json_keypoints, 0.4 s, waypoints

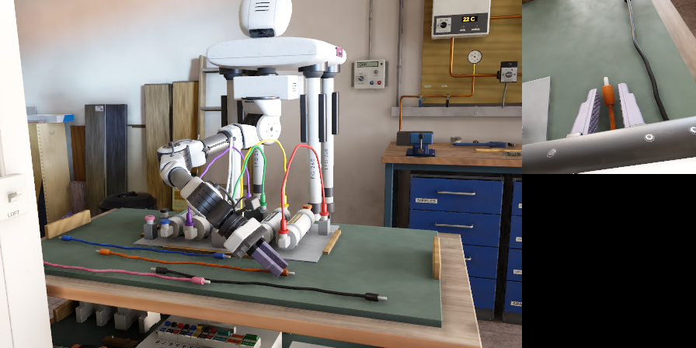R 835 236 34, 1 77 -63, 100 -2 0, 26. Base. Camera 1785 527 429, -93 -32 -18, -32 95 -2
{"arm": {"points": [834.0, 143.3, 109.9, 812.3, 236.5, 34.0, 858.5, 235.8, 33.9]}, "base": [0.0, 0.0, 0.000]}

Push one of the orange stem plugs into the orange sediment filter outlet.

{"arm": {"points": [833.6, 144.2, 107.6, 824.9, 237.2, 31.6, 845.2, 236.8, 31.6]}, "base": [0.0, 0.1, 0.000]}
